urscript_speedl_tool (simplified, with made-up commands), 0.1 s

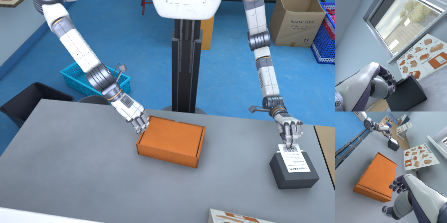R -131 704 592, -2 100 1, 90 2 -43, 52, tips 15 13 124, 21 80 125, 4 80 125, -13 81 122, -27 83 109. L 444 767 525, 4 47 -88, -2 88 47, 0, tips 15 -41 123, 23 -53 125, 7 -53 125, -10 -40 60, -21 -40 54. Base. Camera 1608, -1 74 68, 100 1 0

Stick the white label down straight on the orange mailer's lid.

right: speedl(in_tool([0.000, 0.000, 0.000, 0.00, 0.00, 0.00]), a=5)
right: rq_move(116)
right: set_thumb([0.000, 0.000, 0.000])
right: set_index([0.000, 0.000, 0.000])
right: set_middle([0.000, 0.000, 0.000])
right: set_ring([0.000, 0.000, 0.000])
right: set_little([0.000, 0.000, 0.000])
left: speedl(in_tool([0.000, -0.017, -0.014, 0.00, 0.00, 0.00]), a=5)
left: rq_move(255)
left: set_thumb([0.000, 0.000, 0.000])
left: set_index([0.000, 0.000, 0.000])
left: set_middle([0.000, 0.000, 0.000])
left: set_ring([0.001, -0.010, -0.017])
left: set_little([0.000, -0.004, -0.012])
set_base([0.000, 0.000, 0.00])
